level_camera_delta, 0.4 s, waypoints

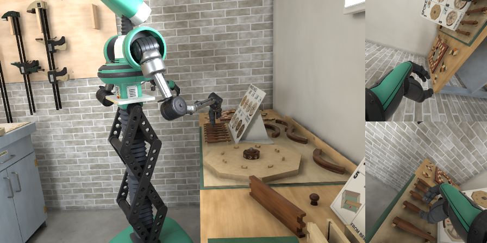R 153 424 1677, 2 98 21, 5 -21 98, 26, tips 15 26 124, 24 67 126, 6 67 125, -10 41 66, -21 39 60. L -78 288 2022, 28 82 50, -96 25 13, 26, tips 15 -26 124, 24 -67 126, 7 -68 125, -10 -41 66, -21 -39 59. Base. Camera 1344, -2 23 97, 100 7 0

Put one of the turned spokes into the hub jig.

R493539503500498500500t500500500i500499500m500500500r500500500l500500500 L500500500t500500500i500501500m500500500r500500500l500500500
